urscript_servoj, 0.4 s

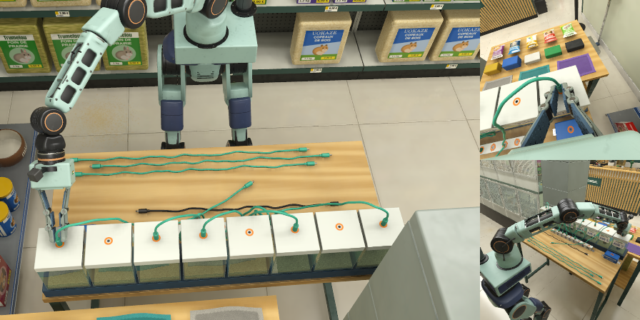R joints 46 59 18 53 21 35 -55, 751 -408 1016, 71 0 -71, 0 -100 0, 12. Torso joints 373. Camera 1407 -89 2280, -56 10 -82, 9 99 6
servoj([0.8015, 1.0357, 0.3207, 0.9238, 0.3718, 0.6166, -0.9601])
rq_move(233)
set_torso([0.373])

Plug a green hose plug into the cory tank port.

servoj([0.7998, 1.0348, 0.3193, 0.9220, 0.3715, 0.6191, -0.9571])
rq_move(210)
